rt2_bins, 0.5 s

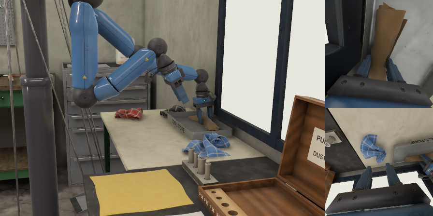R 428 -240 1013, 47 0 -88, 0 100 0, 40. L 665 76 830, 14 -1 -99, -99 0 -14, 44. Base. Camera -31 -1522 1289, 27 93 -23, 96 -28 1

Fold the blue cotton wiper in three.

0 128 128 128 128 128 128 147 124 128 155 129 126 128 135 128 128 128
